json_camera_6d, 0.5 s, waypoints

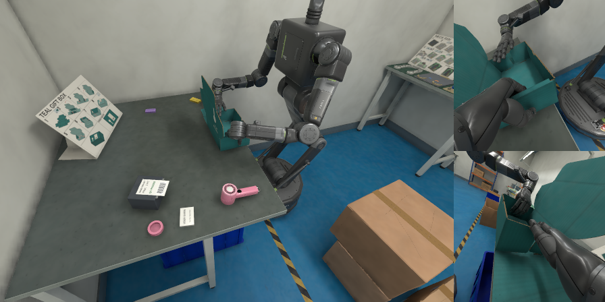R -37 -217 1328, 12 95 29, -11 31 -94, 29, tips 56 104 73, 27 143 97, 5 154 102, -16 150 90, -50 122 83. L 62 -47 1130, 19 62 76, 35 68 -64, 4, tips 16 -38 123, 22 -57 124, 5 -58 123, -12 -61 120, -28 -59 108. Base. Camera 1569, 2 -73 -68
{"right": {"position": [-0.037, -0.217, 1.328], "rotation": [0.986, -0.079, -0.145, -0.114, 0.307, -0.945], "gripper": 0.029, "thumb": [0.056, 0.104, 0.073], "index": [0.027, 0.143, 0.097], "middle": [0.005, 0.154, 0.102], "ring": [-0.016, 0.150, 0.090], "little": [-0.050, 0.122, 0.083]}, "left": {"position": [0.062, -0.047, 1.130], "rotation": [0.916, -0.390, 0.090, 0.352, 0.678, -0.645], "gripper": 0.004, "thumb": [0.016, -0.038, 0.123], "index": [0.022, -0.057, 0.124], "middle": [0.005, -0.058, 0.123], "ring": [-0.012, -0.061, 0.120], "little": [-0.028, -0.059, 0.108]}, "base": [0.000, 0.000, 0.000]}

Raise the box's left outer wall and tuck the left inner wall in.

{"right": {"position": [-0.036, -0.214, 1.333], "rotation": [0.984, -0.085, -0.158, -0.123, 0.327, -0.937], "gripper": 0.031, "thumb": [0.057, 0.103, 0.074], "index": [0.026, 0.143, 0.097], "middle": [0.005, 0.153, 0.102], "ring": [-0.018, 0.145, 0.097], "little": [-0.050, 0.122, 0.083]}, "left": {"position": [0.063, -0.048, 1.133], "rotation": [0.917, -0.390, 0.085, 0.349, 0.681, -0.644], "gripper": 0.000, "thumb": [0.018, -0.057, 0.115], "index": [0.020, -0.043, 0.119], "middle": [0.004, -0.055, 0.122], "ring": [-0.012, -0.061, 0.120], "little": [-0.028, -0.059, 0.109]}, "base": [0.000, 0.000, -0.001]}
